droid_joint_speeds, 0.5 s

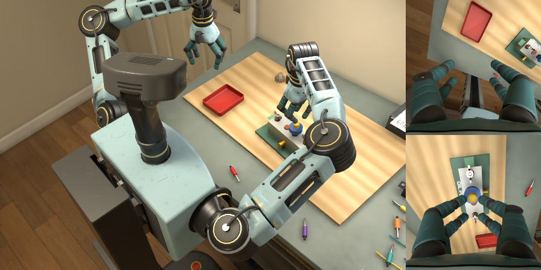R joints 111 10 -103 69 -68 89 67, 521 -15 163, 0 0 -100, -98 18 0, 19, tips 19 -19 129, 19 16 129, -19 16 128, -19 -17 129. L joints 148 55 -122 104 -56 101 -19, 411 264 282, -1 0 -100, 46 -89 -1, 62, tips 19 38 131, 19 -40 132, -19 -40 132, -19 40 131. Torso joints 660. Base. Camera -168 -531 1033, 37 56 -75, 77 -63 -9

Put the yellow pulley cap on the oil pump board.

[-0.03, -0.05, 0.00, -0.07, -0.01, 0.00, -0.10, 0.73, 0.000, -0.015, 0.005, 0.000, 0.024, 0.009, 0.000, 0.021, 0.008, 0.000, -0.022, 0.009, -0.29, -0.36, -0.08, -0.19, -0.02, -0.37, 0.76, 0.65, 0.000, -0.008, -0.002, 0.000, 0.014, -0.003, 0.000, 0.014, -0.003, 0.000, -0.011, -0.002, 0.000, 0.000, 0.000, 0.000]
